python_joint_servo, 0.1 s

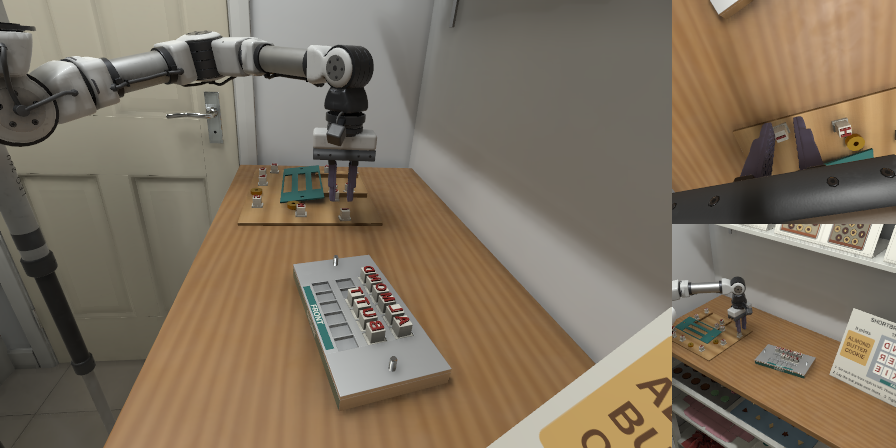R joints -45 101 89 99 79 89 49, 756 -49 80, 1 0 -100, -97 23 -1, 23. Torso joints 629. Base. Camera 571 -639 329, 26 85 -45, 96 -26 5
arm.servo_j([-0.777, 1.767, 1.552, 1.725, 1.382, 1.557, 0.851])
arm.gripper.move(0.023)
torso.move(0.629)
base.move(0.000, 0.000, 0.000)

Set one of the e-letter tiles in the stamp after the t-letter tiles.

arm.servo_j([-0.877, 1.752, 1.552, 1.680, 1.398, 1.569, 1.077])
